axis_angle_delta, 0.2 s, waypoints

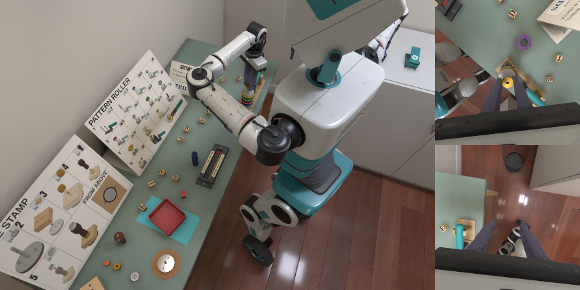R 325 -360 968, 0 0 -100, -92 -39 0, 62. L 385 -79 954, 0 0 -100, 96 -26 0, 27. Base. Camera -157 666 1859, 39 -39 -83, -71 -70 0

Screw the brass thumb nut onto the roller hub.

right rotation: 0.44 0.76 0.48 0.1
left position: 0.1 0.1 -0.8; gripper: 0.0
